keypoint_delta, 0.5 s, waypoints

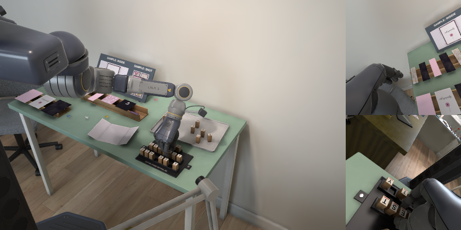R -12 768 853, 0 100 0, -54 0 -84, 4, tips 16 33 124, 16 59 125, 7 45 63, -11 43 56, -22 42 51. L -679 480 1219, 0 100 0, -30 0 -95, 96, tips 15 12 123, 21 -106 124, 4 -106 125, -13 -107 122, -28 -104 102. Base. Camera 801, 0 57 82, 100 0 0

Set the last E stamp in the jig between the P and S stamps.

R500500500504500506496500494t500496500i500504500m500500500r500500500l500500500 L500500500500500500500500500 B500500500
